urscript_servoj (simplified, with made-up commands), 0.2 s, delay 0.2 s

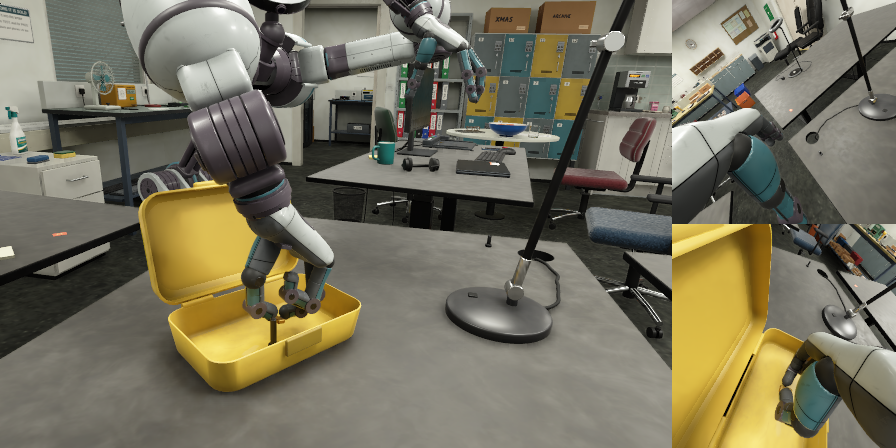R joints -8 130 -17 80 3 46 73, 625 -691 24, -14 -22 -97, 52 81 -26, 0, tips 24 44 133, 27 70 135, 9 55 81. L joints 138 22 -82 111 68 -97 86, 687 -103 320, 0 0 -100, -100 0 0, 119, tips 22 14 152, 30 -130 154, 6 -130 154. Torso joints 286. Camera 903 -1134 321, -39 87 -29, 91 42 3
right: servoj([-0.1345, 2.2743, -0.2919, 1.3965, 0.0453, 0.7999, 1.2750])
right: rq_move(255)
right: set_thumb([0.024, 0.044, 0.133])
right: set_index([0.027, 0.070, 0.135])
right: set_middle([0.009, 0.055, 0.081])
left: servoj([2.4124, 0.3796, -1.4309, 1.9351, 1.1883, -1.6845, 1.5049])
left: rq_move(0)
left: set_thumb([0.022, 0.014, 0.152])
left: set_index([0.030, -0.130, 0.154])
left: set_middle([0.006, -0.130, 0.154])
set_torso([0.286])

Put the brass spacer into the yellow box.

right: servoj([-0.1731, 2.2589, -0.2661, 1.3851, 0.0463, 0.7812, 1.2637])
right: set_thumb([0.024, 0.047, 0.132])
right: set_index([0.028, 0.068, 0.133])
left: servoj([2.4122, 0.3790, -1.4311, 1.9340, 1.1884, -1.6845, 1.5044])
